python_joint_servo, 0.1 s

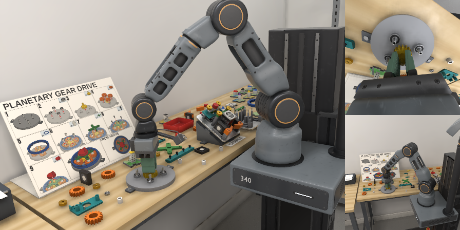R joints 43 24 115 -1 41 15, 355 -281 43, -1 0 -100, 85 53 -1, 16. Torso joints 475. Base. Camera 1006 365 482, -74 -61 -29, -62 78 -7
arm.servo_j([0.758, 0.417, 2.010, -0.009, 0.718, 0.267])
arm.gripper.move(0.016)
torso.move(0.475)
base.move(0.000, 0.000, 0.000)

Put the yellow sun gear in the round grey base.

arm.servo_j([0.757, 0.418, 2.010, -0.010, 0.717, 0.268])
arm.gripper.move(0.027)
base.move(0.000, 0.000, -0.001)
